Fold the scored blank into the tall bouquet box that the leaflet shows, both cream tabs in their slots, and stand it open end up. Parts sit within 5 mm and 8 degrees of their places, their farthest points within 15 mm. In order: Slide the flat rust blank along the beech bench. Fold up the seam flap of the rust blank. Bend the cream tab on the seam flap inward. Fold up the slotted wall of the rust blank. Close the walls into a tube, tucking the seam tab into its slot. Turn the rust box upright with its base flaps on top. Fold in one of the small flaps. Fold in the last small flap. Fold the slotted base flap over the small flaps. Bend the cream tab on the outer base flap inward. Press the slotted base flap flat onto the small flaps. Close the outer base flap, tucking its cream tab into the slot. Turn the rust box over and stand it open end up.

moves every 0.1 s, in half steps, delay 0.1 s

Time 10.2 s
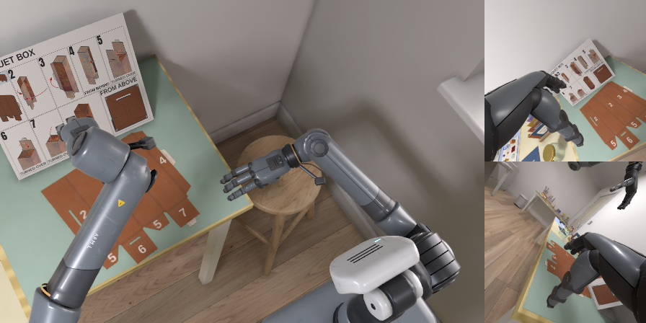C562 R548843406453587487424453456096t517487622i529606623m506607625r482607621e650817364 L460758382501600500551500414096t517513622i529394623m506393625r482393621e452752282

R520506477483494509500e510500487
R518504481486496508500e508500491
R514500485490498506500
R509500489492498505500
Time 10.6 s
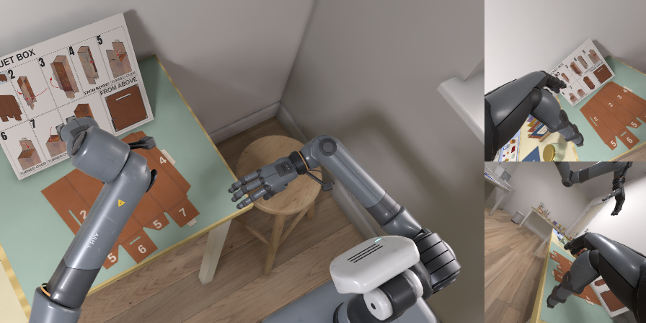C562 R552844401448581474429442460096t517487622i529606623m506607625r482607621e652817361 L460758382501600500551500414096t517513622i529394623m506393625r482393621e452752282

R506500494494498503500
hold
R500500500
hold
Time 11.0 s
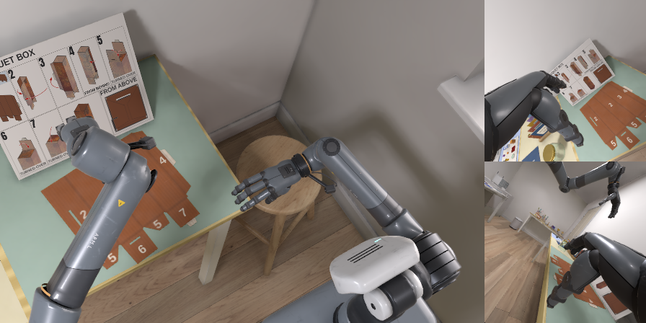C562 R554844399446579470431438462096t517487622i529606623m506607625r482607621e653817360 L460758382501600500551500414096t517513622i529394623m506393625r482393621e452752282

hold
R500528500t500502501i500498501m500498500r500498500 L502542513500512500500t500498501i500502501m500502500r500502500
R500556500t500507502i499493501m500492500r501492500 L502584524500522500500t500496501i500504501m500505500r500505500
R498562499t500511501i499489501m500488500r501488500 L501600531500526500500m500505500
R498552499t500510501i499488500m500488500r501488500 L499598530500528500500t500496501i500505500m500505500r500505500
